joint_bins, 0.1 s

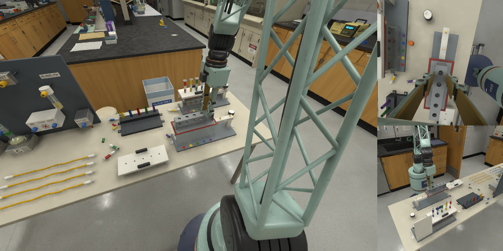R joints 26 17 127 6 38 -111, 521 -212 198, 1 7 -100, -99 17 1, 39. Torso joints 11. Base. Camera 50 170 682, 61 -35 -71, -50 -87 0

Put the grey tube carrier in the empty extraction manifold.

128 129 128 128 127 128 43 128 128 128 128
